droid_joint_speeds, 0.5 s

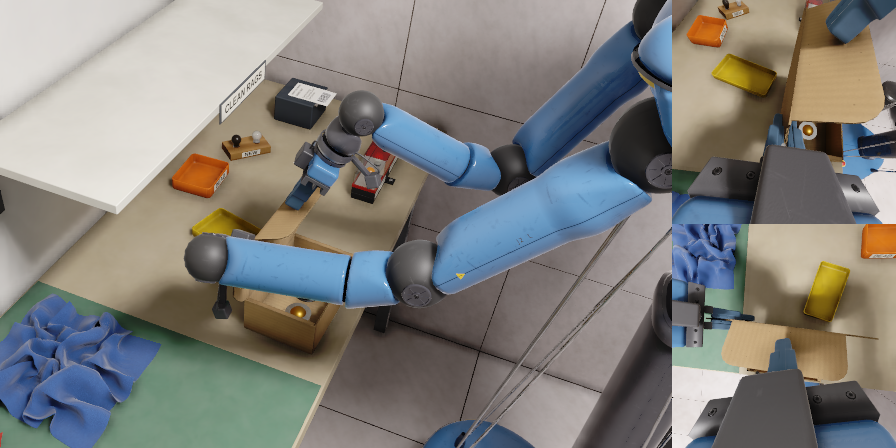R joints -31 26 93 -6 -94 13, 587 59 257, 41 12 -90, 28 -96 0, 0. L joints 11 35 52 50 -95 -99, 624 148 172, 2 -77 -64, -100 -2 -1, 7. Torso joints 804. Base. Camera 217 1036 1085, 22 -74 -64, -93 -36 11

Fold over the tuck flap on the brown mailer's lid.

[-0.04, -0.16, -0.10, -0.02, 0.25, 0.07, 1.00, 0.00, 0.00, 0.01, 0.00, 0.00, 0.00, 1.00, 0.000, 0.000, 0.000, 0.000]
